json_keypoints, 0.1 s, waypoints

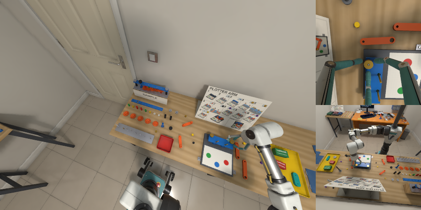R 629 -388 868, 0 0 -100, -94 35 0, 37, tips 0 -25 199, 22 13 200, -22 12 199. Base. Camera 241 22 1678, 44 24 -87, 47 -88 -1
{"arm": {"points": [628.8, -388.2, 988.3, 655.9, -398.4, 868.4, 602.0, -378.3, 868.3], "thumb": [0.0, -25.3, 199.5], "index": [21.6, 12.9, 199.8], "middle": [-21.7, 12.3, 199.3]}, "base": [0.0, 0.0, 0.000]}

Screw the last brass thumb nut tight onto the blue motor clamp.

{"arm": {"points": [628.8, -388.7, 982.3, 654.1, -375.7, 862.4, 603.8, -400.9, 862.2], "thumb": [0.0, -25.2, 199.5], "index": [21.5, 12.9, 199.8], "middle": [-21.0, 12.5, 199.2]}, "base": [0.0, -0.2, 0.000]}
